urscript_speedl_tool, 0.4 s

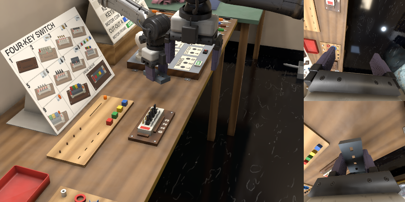R 17 636 1200, 0 100 0, 77 0 64, 44. L 93 387 803, 0 100 0, 94 0 -34, 94. Base. Camera 1528, 0 53 85, 100 0 0

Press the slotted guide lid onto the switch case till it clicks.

speedl(in_tool([-0.083, -0.083, -0.001, -0.01, 0.00, 0.64]), a=5) # right
rq_move(164) # right
speedl(in_tool([0.000, 0.000, 0.000, 0.00, 0.00, 0.00]), a=5) # left
rq_move(0) # left
set_base([0.000, 0.000, 0.000])
